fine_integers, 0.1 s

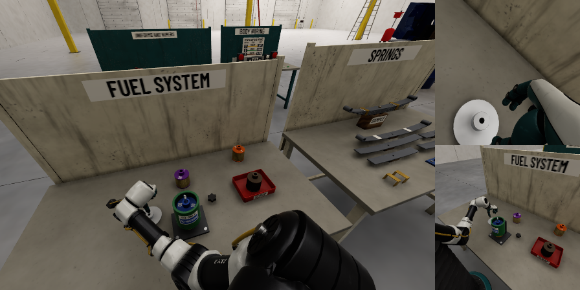R 578 -252 119, -1 0 -100, 87 -49 -1, 52, tips 15 13 124, 24 80 126, 6 80 126, -10 40 66, -21 39 59. Base. Camera 45 -72 806, 48 -64 -60, -80 -60 0
57839,-25190,11890,-27081,-15878,142,5189,1522,1333,12444,2409,8005,12591,604,8039,12575,-983,3993,6570,-2106,3949,5909,0,0,0

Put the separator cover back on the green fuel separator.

59170,-24610,8082,-27205,-15789,2,5208,1539,1368,12443,2407,8019,12592,601,8042,12571,-988,3986,6571,-2077,3952,5910,-2,0,0
